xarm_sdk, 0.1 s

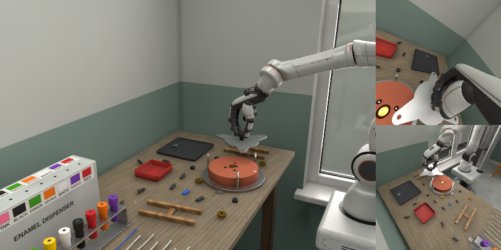R 549 -73 140, -1 2 -100, 89 -45 -2, 24, tips 21 45 176, 34 90 178, 8 91 177, -15 60 79, -31 59 72. Base. Camera 47 1217 648, 48 -81 -33, -86 -50 -1
arm.set_servo_cartesian([548.8, -73.1, 140.1, -179.1, -0.6, 63.3])
arm.set_gripper_position(150)
arm.move_thumb(21.5, 45.3, 176.1)
arm.move_index(34.0, 90.2, 177.7)
arm.move_middle(8.2, 91.2, 177.4)
arm.move_ring(-14.6, 60.2, 79.5)
arm.move_little(-31.2, 59.2, 72.3)
base.move(0.0, 0.0, 0.0)

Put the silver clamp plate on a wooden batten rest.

arm.set_servo_cartesian([556.3, -118.5, 128.8, -179.7, -0.4, 60.8])
arm.set_gripper_position(59)
arm.move_thumb(26.6, 88.2, 157.2)
arm.move_index(29.9, 67.7, 169.7)
arm.move_middle(7.6, 69.3, 167.4)
arm.move_ring(-14.8, 60.6, 79.1)
arm.move_little(-30.5, 59.1, 72.2)
